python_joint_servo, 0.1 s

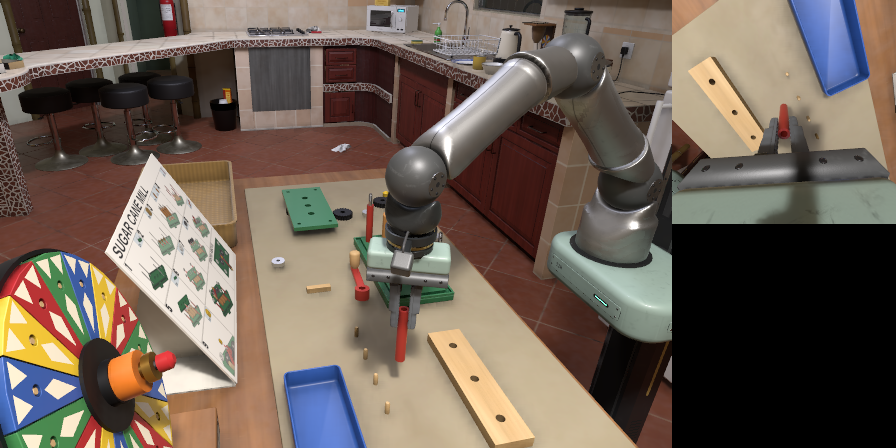R joints -18 43 10 70 -8 67 -40, 621 250 144, 0 0 -100, 93 -38 0, 14. Torso joints 506. Base. Camera 848 803 592, -20 -87 -45, -98 22 1
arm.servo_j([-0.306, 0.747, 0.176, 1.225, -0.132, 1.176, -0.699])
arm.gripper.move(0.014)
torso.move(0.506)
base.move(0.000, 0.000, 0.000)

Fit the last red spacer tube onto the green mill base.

arm.servo_j([-0.232, 0.595, 0.184, 1.420, -0.116, 1.139, -0.750])
arm.gripper.move(0.000)
